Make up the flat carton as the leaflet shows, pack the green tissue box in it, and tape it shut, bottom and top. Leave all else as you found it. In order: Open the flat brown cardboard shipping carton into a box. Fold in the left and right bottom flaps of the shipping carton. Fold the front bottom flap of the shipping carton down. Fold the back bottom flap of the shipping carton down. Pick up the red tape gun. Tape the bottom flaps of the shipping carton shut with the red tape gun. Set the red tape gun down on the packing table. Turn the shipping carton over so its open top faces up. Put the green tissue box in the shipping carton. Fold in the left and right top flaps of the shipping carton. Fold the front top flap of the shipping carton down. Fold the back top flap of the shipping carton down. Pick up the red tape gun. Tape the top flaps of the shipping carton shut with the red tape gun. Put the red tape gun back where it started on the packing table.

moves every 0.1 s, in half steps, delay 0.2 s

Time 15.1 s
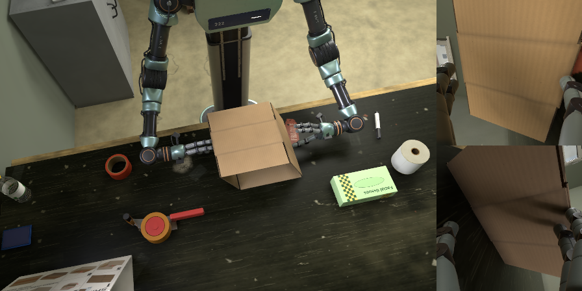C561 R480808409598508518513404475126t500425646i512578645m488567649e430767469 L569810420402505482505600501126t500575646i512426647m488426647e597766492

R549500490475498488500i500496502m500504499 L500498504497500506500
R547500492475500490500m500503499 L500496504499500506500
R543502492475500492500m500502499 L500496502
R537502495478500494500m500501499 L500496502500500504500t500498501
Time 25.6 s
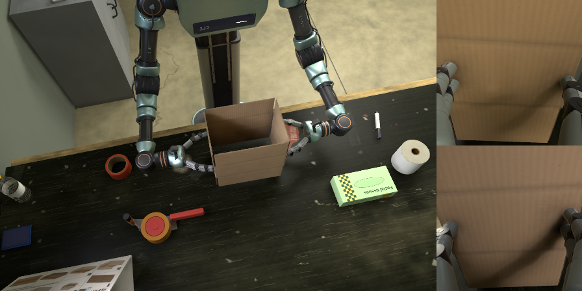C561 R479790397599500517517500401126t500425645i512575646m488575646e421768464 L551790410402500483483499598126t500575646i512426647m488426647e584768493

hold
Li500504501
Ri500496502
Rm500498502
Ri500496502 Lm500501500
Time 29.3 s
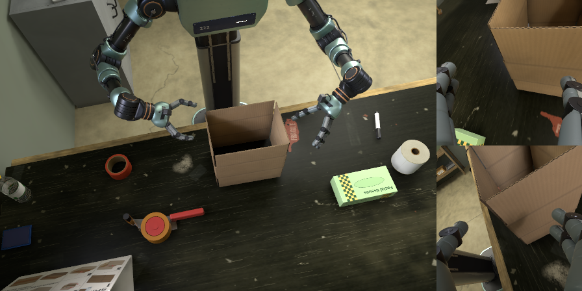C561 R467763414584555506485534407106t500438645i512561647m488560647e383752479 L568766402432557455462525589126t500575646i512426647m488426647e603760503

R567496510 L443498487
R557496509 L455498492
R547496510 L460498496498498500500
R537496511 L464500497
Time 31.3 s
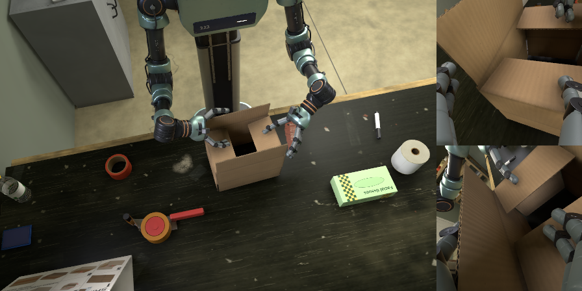C561 R498773410586544525494558418102t500438645i512560647m488553648e433772469 L545779399433547443447524582126t500572646i512426647m488426647e576774508

R499518466487506489500m500511498
R499524466485506487500m500510498 Lt500504499
R497528466477504486500t500501500m500510498
R497530470471504483500m500509498 Lt500503499
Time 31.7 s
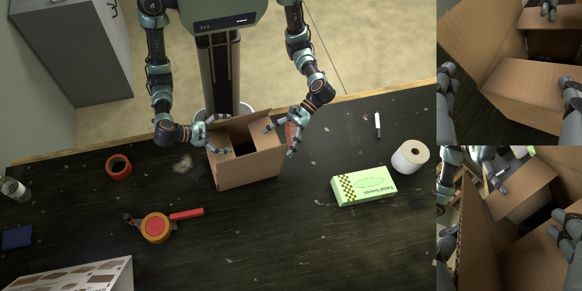C561 R499773403589542518494550413105t500437645i512560647m488558647e433771467 L545779399433546442447525581126t500574646i512426647m488426647e575774508

R494528473465504483500m500509498
R494524479467506485500t500503501 L502500498
R493514487479506490500 L509492493
R494512495488504495500t500508502 L515484487
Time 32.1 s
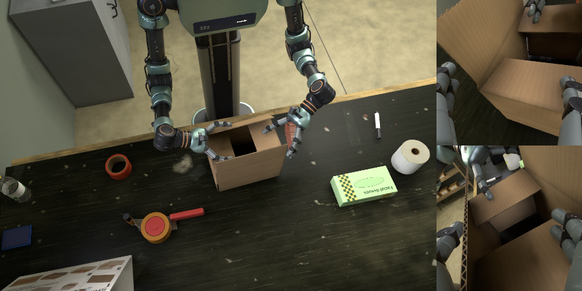C561 R499777397593537507495530405111t500433644i512560647m488563646e432772469 L545779398433547442447524581126t500575646i512426647m488426647e576774508

R494510495490504499500t500509502m500504499 L524482480t500501499
R494510495490504501500t500510502m500503499 L528484476
R494510495490504501500t500510502m500502499 L533484471
R492510497486506501500t500511502m500502499 L531484473t500499500
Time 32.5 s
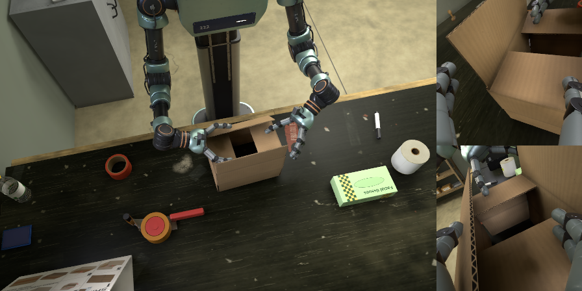C561 R499777396594534503494524403111t500434644i512560647m488564646e431772471 L549775395433547442447525581126t500577645i512426647m488426647e579772503

R490508497474510502500t500511502m500502499 L526488484t500499501
R490508499466512503500t500511502m500502500 L516492495t500499501
R488508501462514503500m500501500 L514492499
R488510501460514502500m500499501 L512492499
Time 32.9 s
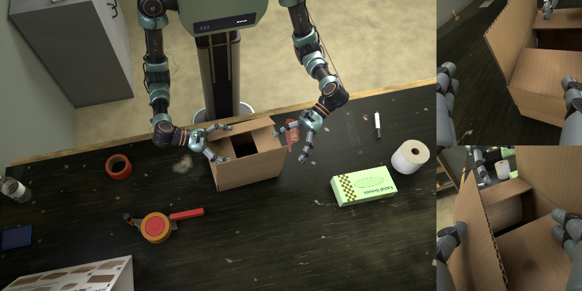C561 R499776396594534493489510401106t500439645i512560647m488564646e429774476 L555773391433547443448525581126t500576645i512426647m488426647e584770500

R490516501460512502500m500497501 L512492499
R490518501463508505500t500504501m500497501 L514494499
R492518501472504503500 L514494499
R494514499480502504500t500502501 L512494499
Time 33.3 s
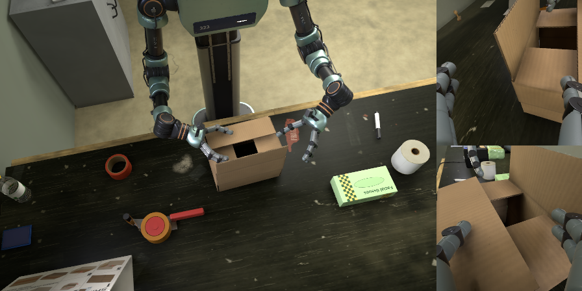C561 R498778396592531477481485403102t500442646i512560647m488562647e428775485 L558772391433547442448525581126t500576646i512426647m488426647e587768499

Rt500501500m500499500 L512494497
Rt500499500 L510496497
R494518497
Rt500498500 L500498498
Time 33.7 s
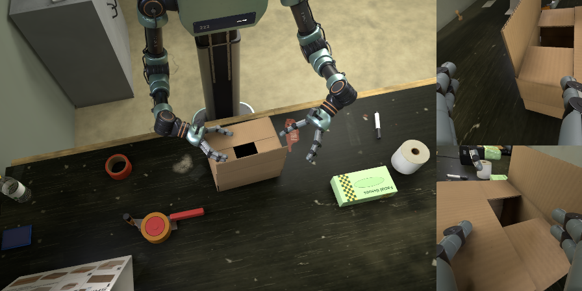C561 R498777396592529475480479404101t500443646i512560647m488561647e428775487 L561771390433547442448525581126t500576646i512426647m488426647e590767499

Rt500497500
Rt500496499
hold
Rt500495499
Rt500495499 L498498498
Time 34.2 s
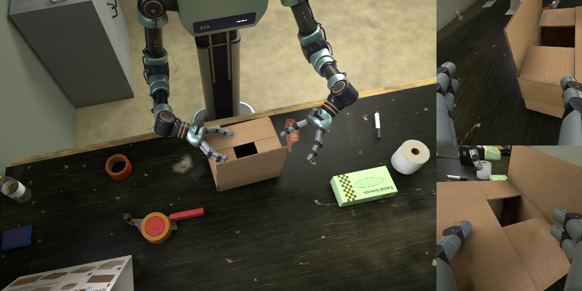C561 R497777396592529475480480404102t500442646i512560647m488561647e427775487 L561770390433547442448525581126t500576646i512426647m488426647e590767499

Rt500495499
Rt500495499
Rt500495499 L498500500
hold
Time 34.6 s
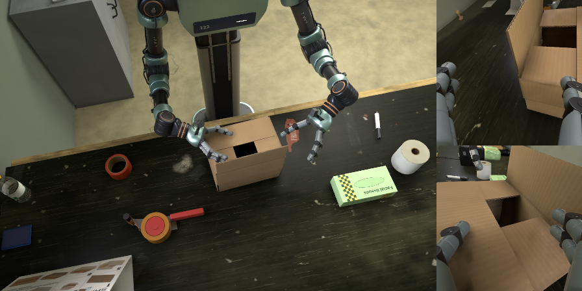C561 R497777396592529475480480404104t500440645i512560647m488561647e427775487 L561770390433547442448525581126t500576646i512426647m488426647e590767498

hold
R483482513497500506500t500493500i500503500m500502500
R472448522506500505500t500484498i500511500m500510500
R467420527510500501500t500485499i500510501
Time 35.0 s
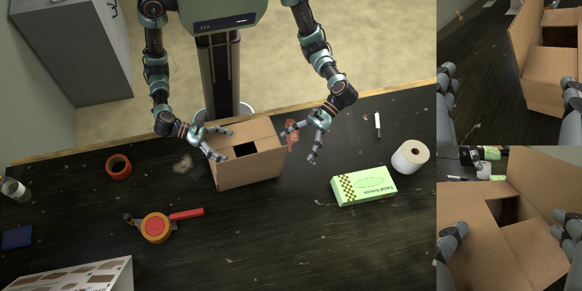C561 R497777396592529475480481404106t500438645i512560647m488561647e426775487 L561771390433547442448525581126t500576646i512426647m488426647e590767498

R461420527510500501500t500492500i500510500m500510500 L495496506
R436448516t500499501 L489500509504508504500
R409480504500498500500t500502501 L483506513507514509500
R396500495500498498500t500502501 L477508512507518509500
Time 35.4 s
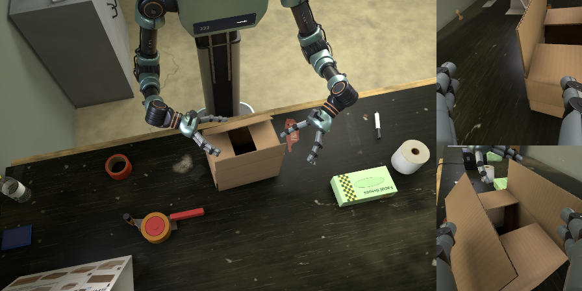C561 R490762401592533477480488403126t500422644i512573647m488573647e409770485 L560771390433547443448525582126t500576646i512426647m488426647e590767498

R398508495502500498500 L475508512509520509500
R417522503504500500500 L477506512509520509500
R445536513506500501500 L481508514509518509500
R476554524508498501500 L481508514509518511500
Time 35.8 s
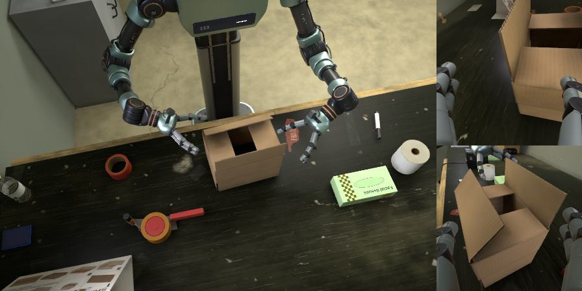C561 R469763400592533478481489402126t500425645i512574647m488574647e382752486 L555772392423545456458516589126t500576646i512426647m488426647e587767494

R499570530512498503500 L481508514509518511500
R523578532512498503500 L481508514509518509500
R543576532512498503500 L479508514507520509500
R566568528 L479508514507520509500
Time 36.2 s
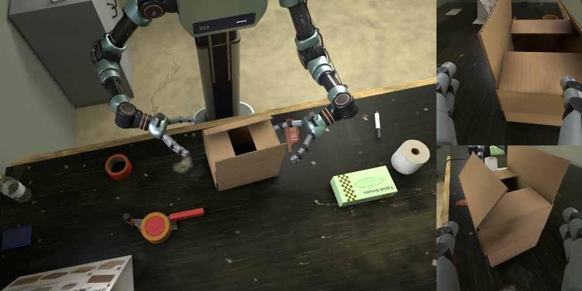C561 R465776405592535482482496402126t500425646i512574647m488574647e385756491 L551774395414542469469507595126t500576646i512426647m488426647e584766489

R574554523504500502500 L481506512509518509500
R551530515 L489504509
R520510506 L496500504502504502500
hold
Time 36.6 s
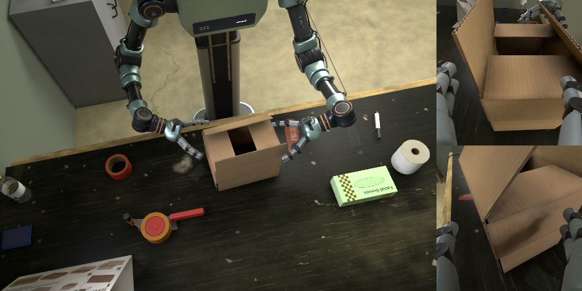C561 R478789410592537484482501402126t500425646i512574647m488574647e404769496 L546776398409537484482500598126t500576646i512426647m488426647e582766484

R496498502
hold
hold
L502498504
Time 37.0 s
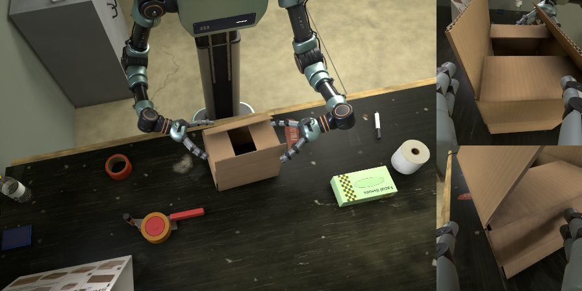C561 R479790410591537484483500402126t500425646i512574647m488574647e404769496 L546776398409537484483499599126t500576646i512426647m488426647e581766484

L504498504
hold
hold
hold
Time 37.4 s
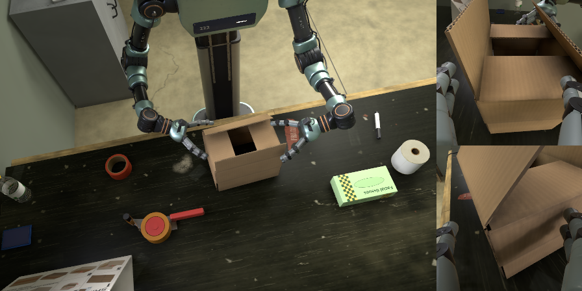C561 R479790410591537484483500402126t500425646i512574647m488574647e404769496 L546776398409537484483499599126t500576646i512426647m488426647e582766484

R492498477500494500500 L490500523500490500500
R486498451500488500500 L482500547500480500500
R481498440500490500500 L490498561500480500500
R479498440500494500500 L504496567500484500500
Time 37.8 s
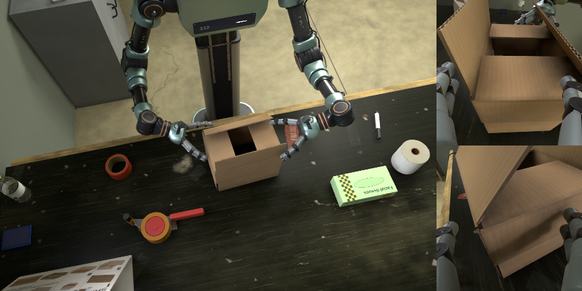C561 R477790405592537488487500401126t500425646i512574647m488574647e405769490 L545776402410538478476499597126t500576646i512426647m488426647e582769492

R479498442500500500500 L510498567498488502500
R483498440498504500500 L508500567498490502500
R487498439498508502500 L504500569500488502500
R493498439500508502500 L496498568500488500500
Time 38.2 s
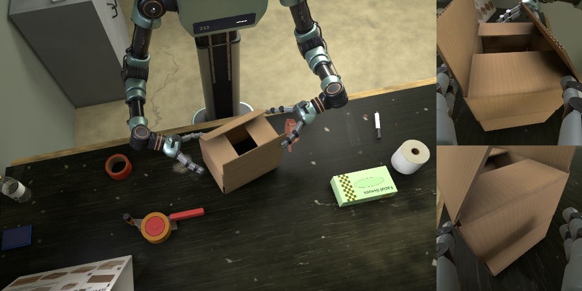C561 R473790392592537489488500401126t500425645i512574647m488574647e408768477 L546776416413537469466500594126t500576646i512426647m488426647e589769512

R500500438500508500500 L490498569500490500500
R506498438500506500500 L484498569500490502500
R514498439500506502500 L478498566500488502500
R519498442500506502500 L474498562500488500500
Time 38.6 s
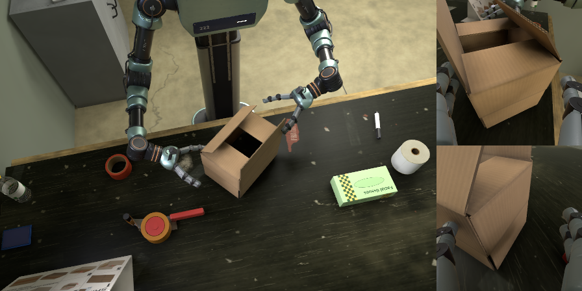C561 R473790378592537485484501401126t500425645i512574647m488574647e413767467 L544776430416537461458500591126t500576646i512426647m488426647e597764531

R527498444500508500500 L469498559500490500500
R531498449498508500500 L465498557500490502500
R539498449498508500500 L459500555500488500500
R542498454500508502500 L453500552500488500500
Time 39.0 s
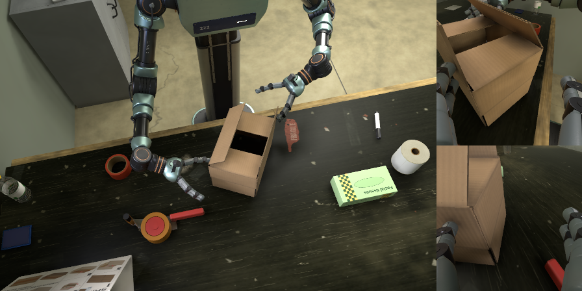C561 R478790366591537481479500402126t500425645i512574647m488574647e421765457 L538776442419537454451499587126t500576646i512426646m488426647e600756547

R546498460500506502500 L450498548500490500500
R545498464500506500500 L454496540500492500500
R524496478 L493488513500498498500
R503494492 L533480491498508498500
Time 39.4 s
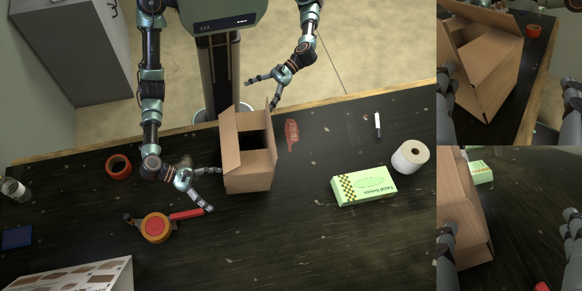C561 R487790357590537477475500403126t500425645i512574647m488574647e430761449 L529776451423537448444500583126t500576646i512426646m488426647e586756560

R492496497 L553478471498516496500
R490494499 L555478443499522494500
R486492499 L547476422499528494500
R482492500 L540472413497534492500
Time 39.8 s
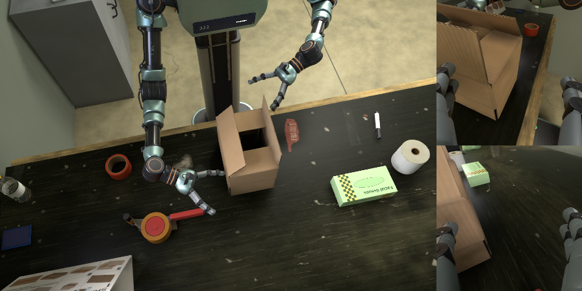C561 R487789355590537476474500403126t500425646i512574647m488574647e430761448 L537772445420540455452502588126t500576646i512426646m488426647e606751548

R482492500 L536474415497534490500
R484492501 L538474411497534490500
R486492501 L540474411499534490500
R490494501 L530478434499526492500
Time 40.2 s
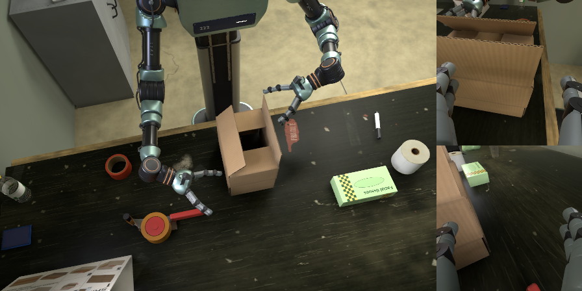C561 R484788355590537476474500403126t500425646i512574647m488574647e428760448 L546767427414544475475506597126t500575646i512426647m488426647e599764518

L513488471
L500498500500502498500
L499496508
R500496504
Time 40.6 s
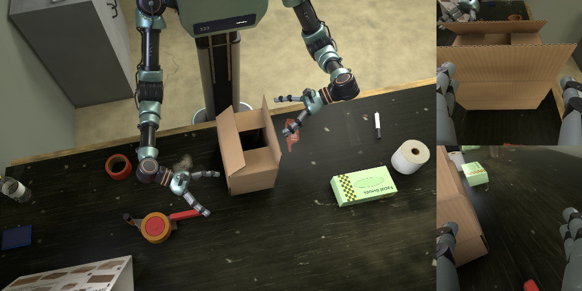C561 R483788354590537476474500403126t500425646i512574647m488574647e427760448 L549765418413546485487506599126t500575646i512426647m488426647e594765501

R498498500t500502500i500498500m500498500
R470492497502502504500t500510500i500490500m500490500 L500498500
R430484498503502508500t500512500i500488500m500488500 L500496500
R403490503505504512500t500511499i500489499m500490499 L498492502
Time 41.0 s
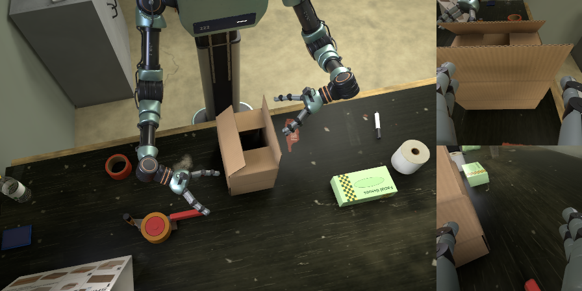C561 R480787354589538476474501404125t500428646i512571647m488571647e426760448 L550764418413547485487506599126t500575646i512426647m488426647e595765501

R395504511506504519500t500508499i500490499m500490499 L498492502
R396518517508506523500t500506500i500489500m500489500 L498492502
R398524519508506523500t500506500i500488500m500488500 L502494500
R400526521510506523500t500506500i500487500m500488500 L502492500
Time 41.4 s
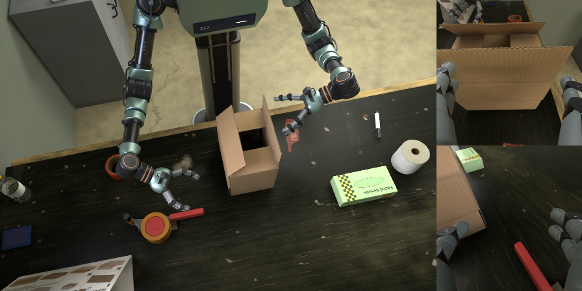C561 R459788356583550475470502404098t500441645i512556646m488556647e413758450 L549763418413547485487507599126t500575646i512426647m488426647e595765501

R399526525510506525500t500507500i500488500m500489500 L502492500
R399526527510506525500t500508500i500488500m500488500 L500492500
R399524527510506523500t500508500i500488500m500488500 L500494502
R399522529510506523500t500509500i500488500m500488500 L500494502
